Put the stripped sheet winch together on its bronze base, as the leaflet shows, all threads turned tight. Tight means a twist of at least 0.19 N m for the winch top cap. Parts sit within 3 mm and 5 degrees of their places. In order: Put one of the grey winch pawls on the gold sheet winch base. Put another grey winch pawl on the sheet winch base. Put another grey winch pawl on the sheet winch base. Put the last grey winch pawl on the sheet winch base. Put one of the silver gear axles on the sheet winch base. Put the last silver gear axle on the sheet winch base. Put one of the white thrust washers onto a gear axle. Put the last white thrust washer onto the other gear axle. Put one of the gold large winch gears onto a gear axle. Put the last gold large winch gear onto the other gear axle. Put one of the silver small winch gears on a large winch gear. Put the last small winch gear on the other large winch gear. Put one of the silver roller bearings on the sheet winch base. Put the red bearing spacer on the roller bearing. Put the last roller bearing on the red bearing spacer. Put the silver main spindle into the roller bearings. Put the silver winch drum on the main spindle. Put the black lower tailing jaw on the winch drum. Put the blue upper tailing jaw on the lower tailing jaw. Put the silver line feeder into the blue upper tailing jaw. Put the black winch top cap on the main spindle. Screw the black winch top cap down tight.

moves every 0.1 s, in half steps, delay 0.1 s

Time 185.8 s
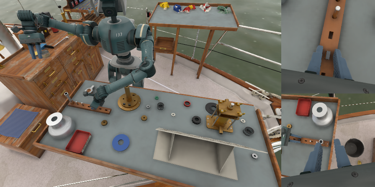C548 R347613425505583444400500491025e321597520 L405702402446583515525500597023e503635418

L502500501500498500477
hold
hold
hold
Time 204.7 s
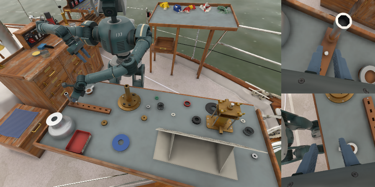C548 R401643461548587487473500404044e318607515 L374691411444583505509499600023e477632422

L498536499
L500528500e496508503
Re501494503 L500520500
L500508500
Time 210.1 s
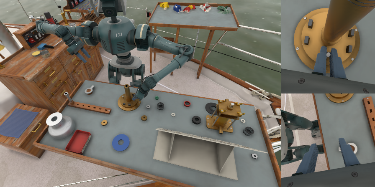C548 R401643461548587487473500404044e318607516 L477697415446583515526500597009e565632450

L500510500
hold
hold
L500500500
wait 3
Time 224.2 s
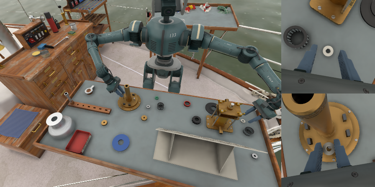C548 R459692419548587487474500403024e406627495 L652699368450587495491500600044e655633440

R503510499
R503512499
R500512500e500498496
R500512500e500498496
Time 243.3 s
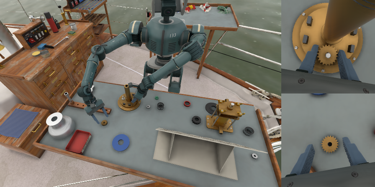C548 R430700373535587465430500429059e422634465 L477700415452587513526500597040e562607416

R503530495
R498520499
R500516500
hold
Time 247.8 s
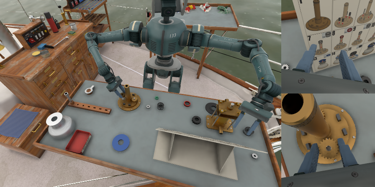C548 R459692419545587479458500409039e406626497 L610660328454571447424500565047e647617431

L588544461495476502500
L579566472495474502500e495526491
L565584481495472502500
L551594487495474502500
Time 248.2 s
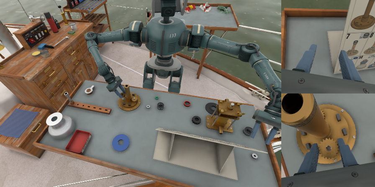C548 R459692419545587479458500409039e406626497 L629669319463569437414500550047e645622428

L540600491495474502500
L535596493495476502500
L529586495495478502500
L520564496496484500500
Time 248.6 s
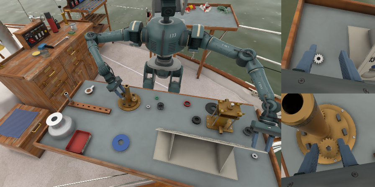C548 R459692419545587479458500409039e406626497 L638689317475566429406500533047e645631428

L509532500498492499500
hold
hold
hold
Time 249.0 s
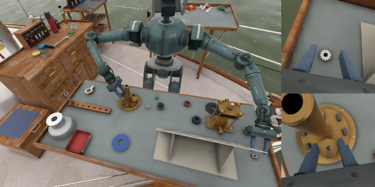C548 R459692419545587479458500409039e406626497 L641697317480564426403500526047e644635427

R500502500
R501506503
R501508503
R501510503
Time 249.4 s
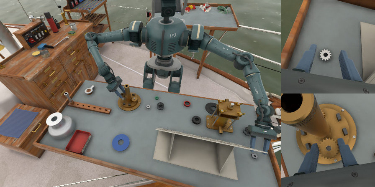C548 R460693419545587479458500409039e406626497 L641697317480564426404500526047e644635427

R499512502
R500512500
R500512500
R500512500
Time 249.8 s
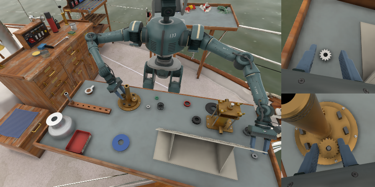C548 R460695419545587479458500409039e406627497 L641697317480564426404500526047e644635427

R500510500
R500510500
R500510500
R500512500
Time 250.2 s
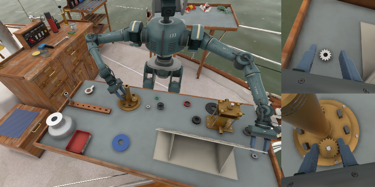C548 R460697419545587479458500409039e406627496 L641697317480564426404500526047e644635427

R500512500
R500512500
R500510500
hold
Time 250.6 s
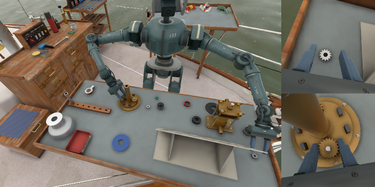C548 R460700419545587479458500409039e406628496 L641697317480564426404500526047e644635427

hold
L499504497
L498518490
L496534485
L496538489
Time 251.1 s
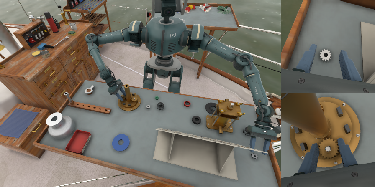C548 R460700419545587479458500409039e406628496 L641698316480564426404500526047e642637426

L499530497
L500518500
L498514499
hold
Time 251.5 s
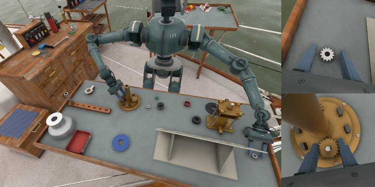C548 R460700419545587479458500409039e406628496 L641705315480564426404500526047e639642424

hold
hold
R499504502500500500511 L500500500500500500473
hold
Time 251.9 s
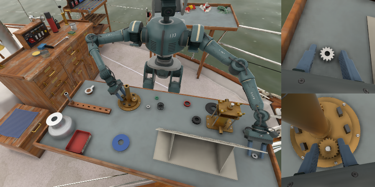C548 R460700419545587479458500409039e406628496 L641706315480564426404500526047e638643424

hold
hold
hold
hold
R498488499 L501488498
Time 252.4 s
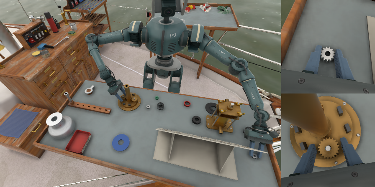C548 R460700419545587479458500409050e406629496 L641706315480564426404500526028e638643424

R496468500501502498500 L501466498
R484450501500506500500 L496442500500504500500
R469444500500512500500 L488422501500508500500
R453450492500520500497 L479408501500510500500
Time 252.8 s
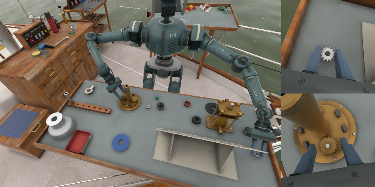C548 R457693419544587477455500411050e405627498 L640698314479564427404500528028e640639425

R440460477500526500500 L472400502500514500500
R432470466500530500500e499496506 L464398505500518500500e513446511
R428478460500532500500e498488504 L456400507501518503500e508448511
R427482457500532500500 L447406516501518503500
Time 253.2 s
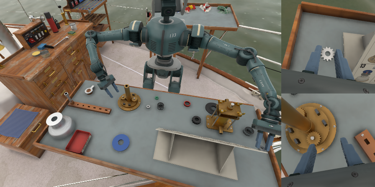C548 R445685414540587470439500421049e405625503 L634677315471564429408500538028e644627427

R426484455499534502500 L437416527500520500500
R432484457499532502500 L429432536500520500500
R436486462499530502500 L416450548500518500500
R453490472500520500500 L409470553500518500500
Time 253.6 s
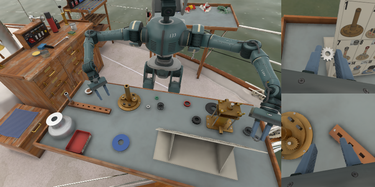C548 R430682405531587461422500437047e405624501 L620661321462564434413500550028e648619431

R476496486500510500500 L404482555500518500500
L404492555502518501500
L403498557502520501500
R502500501 L405502558500518500500
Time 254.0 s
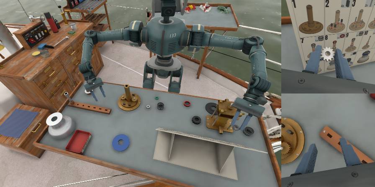C548 R425681403529587459418500443047e405623499 L600657333454565439421500561028e652616436

L404502559499518502500
L405504560499518502500
L405504560500518500500
L406508558500518500500
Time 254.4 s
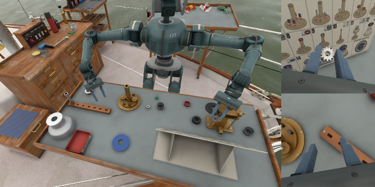C548 R425681403529587459418500443047e405623499 L580658346446564445429500571028e652615437

L406512558502518501500
L407518561502518501500
L407520561500518500500
L408522559500520500500
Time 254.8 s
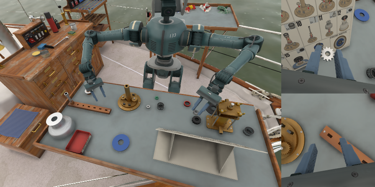C548 R425681403529587459418500443047e405623500 L560661359440564453439500579028e649613434

L408522559500520500500
L410524560500518500500
L410524560500518500500
L410524560500518500500
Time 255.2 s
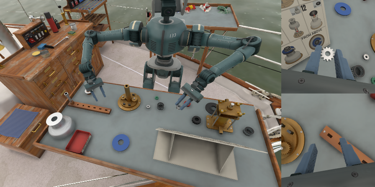C548 R425681403529587459418500443047e405623500 L541666371434565462450500587028e642611428

L410524560499518502500e444494461
L410526560499518502500e439496461
L410526560500518500500
L410524560502518501500
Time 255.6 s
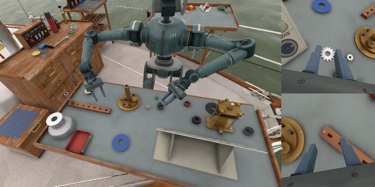C548 R425681403529587459418500443047e405623499 L522671384429564471462500592028e631610420

L411522558502518501500
L411524558500518500500e427524466
L410526560500518500500e419526469
L412526561499518502500e421528474
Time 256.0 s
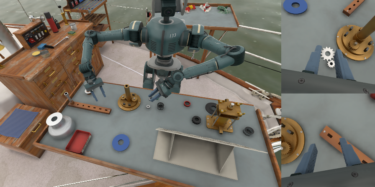C548 R425681403528587459418500443047e405623500 L503676397426565481474500597028e616614412

L414528560499518502500e419530480
L418532558500516500500e419532484
L423538551500514500500e420536490
L440542540500512500500
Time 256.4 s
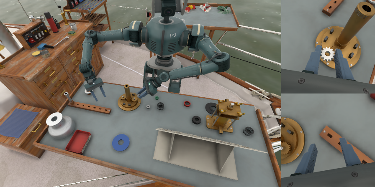C548 R425681403529587459418500443047e405623500 L485683409424565490487500599028e599620407

L463548526500508500500
L485536513
L496518504
hold
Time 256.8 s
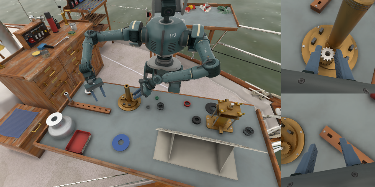C548 R425681403529587459418500443047e405623499 L478691414424565493491500600028e589629407

hold
hold
L500502500
L495504502
L492508503
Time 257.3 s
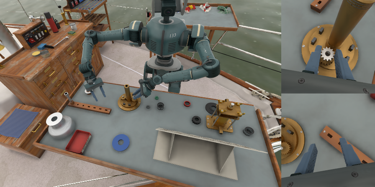C548 R425681403529587459418500443047e405623500 L478691414424565493491500600028e589629407

L495510502
L497510501
L500510500
L500512500
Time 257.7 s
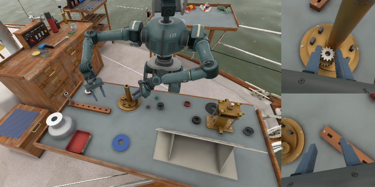C548 R425681403529587459418500443047e405623500 L477693414424565493491500600028e588631407

L501512498
L500512500
L500512500
L500510500
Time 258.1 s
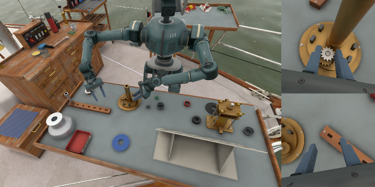C548 R425681403529587459418500443047e405623500 L477696414424565493491500600028e588633407

hold
hold
L500500500500500500500
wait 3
L500500500500500500510
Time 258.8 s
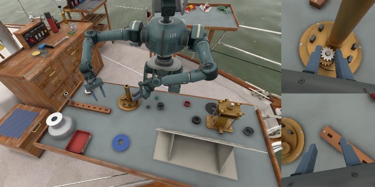C548 R425681403529587459418500443047e405623500 L477696414424564493491500600028e588635407

hold
hold
hold
R505498498 L500496500
R528494494 L507476499
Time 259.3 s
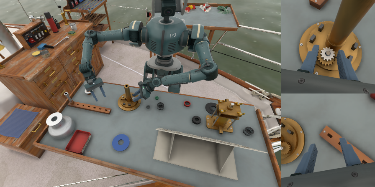C548 R425681403529587459418500443047e405623500 L477696414424564493491500600038e588635407

R558488486 L522458495501500498505
R583482481 L552454490500500496500
R596480478 L579460485500500496514e563434504
R600478478 L593472484500502496500
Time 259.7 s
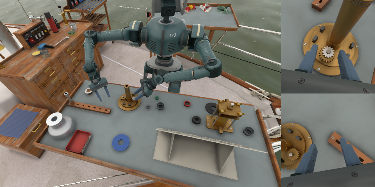C548 R436679400529587459418500443047e406622496 L482689413425565493491500600043e593628407

R605478478 L601480481501502494511
R605480478e525472445 L605486481501500494500
R605484478 L607488482503500495504
R605490481 L605490481503500495500e589464537
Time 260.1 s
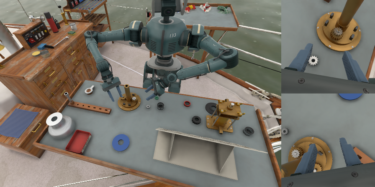C548 R457674396529587459418500443047e410618485 L503684409427568493491501600062e611615410

R605498485 L604488480501500494500e599498543
R605514492 L605492481501500494500e613532551
R600530496 L607494482501502494500e608538560
R594546504 L607492482501502494500e594526567
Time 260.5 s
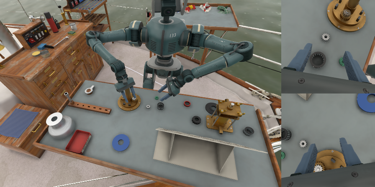C548 R479674392529587459418500443047e418613472 L525682405429571494491500600065e632614419

R585558513 L602490484501502494500
R573570527 L593492484501500494500
R556576539 L577494485
R532572547 L543498490499500497500
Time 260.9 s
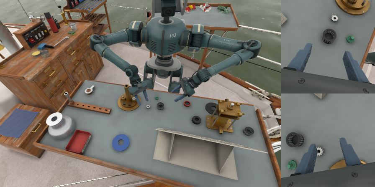C548 R498686395529587459418500443047e426615462 L546680402432573494491500600065e650619433

R515558546 L514500498
R506534528
R502512510
hold
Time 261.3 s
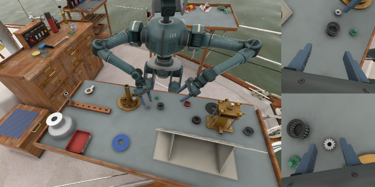C548 R503698403529587459418500443047e426622460 L552680400433574494491500600065e653621437

hold
R503520490
R508538484
R508540488
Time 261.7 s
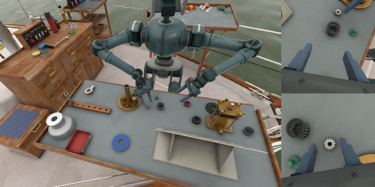C548 R503699403529587459418500443047e427623459 L552680401433574494491500600065e653621437

R504528496
R500518500
R500512500
R500506500
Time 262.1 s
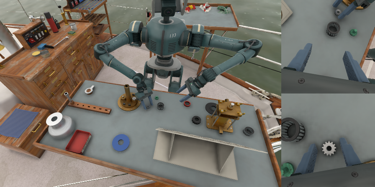C548 R504706401529587459418500443047e429627457 L552680400433574494491500600065e653621437

hold
hold
R500500500500500500473
hold
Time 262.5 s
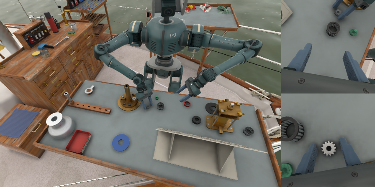C548 R504707401529587459418500443047e429628457 L552680400433574494491500600065e653621437

hold
hold
hold
hold
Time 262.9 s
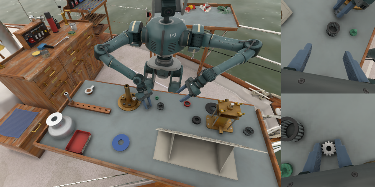C548 R504707401529587459418500443028e429628457 L552680400433574494491500600065e653621437

R500496500
R499480502
R500458509500498500500e495466506
R503442526500496500500
R502434546500492500500
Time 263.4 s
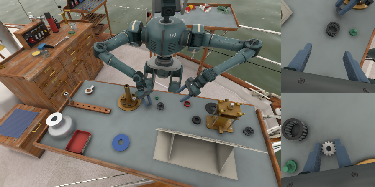C548 R504701402529587459418500442028e428625458 L552680400433574494491500600065e653621437

R495434564500488500500
R484434577500486500500
R469440581500484500500
R454448575500480500500
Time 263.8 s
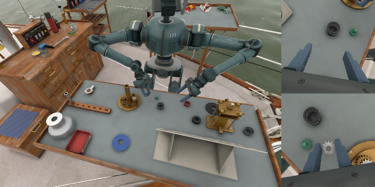C548 R502687416532586461424500435028e421617466 L552680400433574494491500600065e653620437

R432462565502480501500e442484608
R418474553503478499500e445502620
R409488544503478499500e452518624
R404500537500478500500
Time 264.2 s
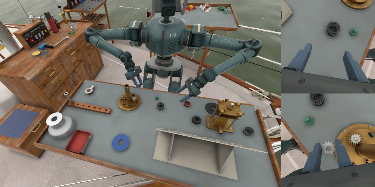C548 R488680429538586467434500425028e410614488 L552680400433574494491500600065e653621437

R399508524500480500500
R400514508502480501500
R412516483502482501500
R433518460500482500500
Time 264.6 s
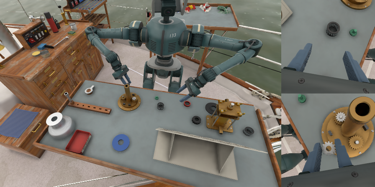C548 R467681433542587473446500416028e404621510 L552680401433574494491500600065e653621437

R459526439499482502500
R480534432499484502500e510488429
R494540445499490502500
R498540468499496502500
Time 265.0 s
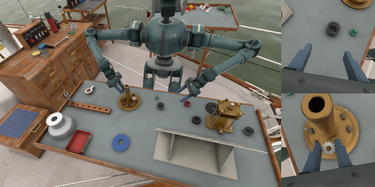C548 R459687421545587479456501410028e405621501 L552680400433574494491500600065e653621437

R499526488
R499510497
hold
hold
R502502501
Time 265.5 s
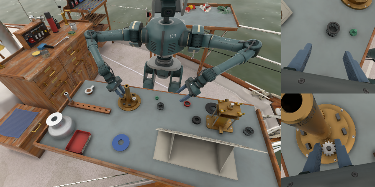C548 R459692419545587479457500410028e406622496 L552680400433574494491500600065e653621437

R502506501
R502510501
R502512501
R502512501
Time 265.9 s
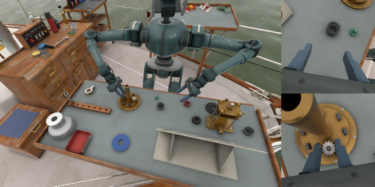C548 R460693419545587479457500410028e406622496 L552680400433574494491500600065e653621437

R500512500
R500512500
R500512500
R499512502
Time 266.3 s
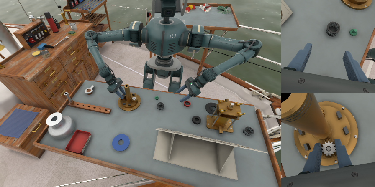C548 R460696419545587479457500410028e406623495 L552680400433574494491500600065e653621437

R499510502
R500506500
hold
hold
R500500500
